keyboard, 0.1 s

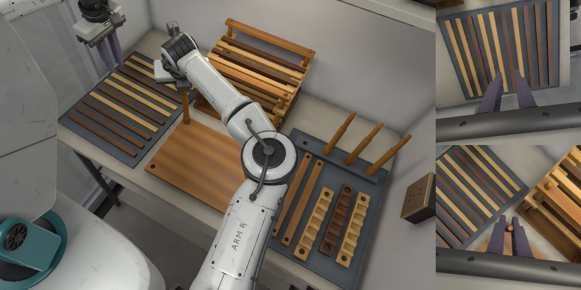R -72 667 585, -5 90 43, 99 0 11, 13. L -279 656 659, 0 100 0, -54 1 -84, 25. Base. Camera 846, 3 86 51, 100 -4 0

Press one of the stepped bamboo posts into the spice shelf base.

R> x13
